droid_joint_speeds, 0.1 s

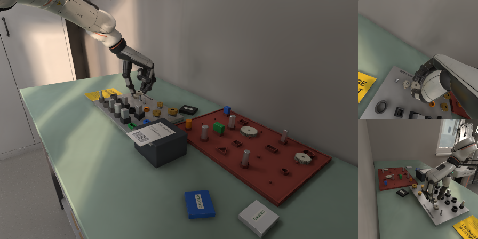R joints -42 49 61 -52 58 54, 711 476 68, 0 2 -100, 99 -13 0, 23, tips 22 41 177, 34 85 179, 8 86 178, -14 61 80, -31 59 72. Torso joints 479. Base. Camera 278 -319 394, 57 68 -46, 78 -63 3

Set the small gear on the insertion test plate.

[0.01, 0.03, -0.01, 0.00, -0.02, 0.00, 0.94, 0.000, 0.000, 0.000, 0.000, 0.000, 0.000, 0.000, 0.000, 0.000, 0.000, 0.000, 0.000, 0.000, 0.000, 0.000, 0.000, 0.000, 0.000, 0.00]
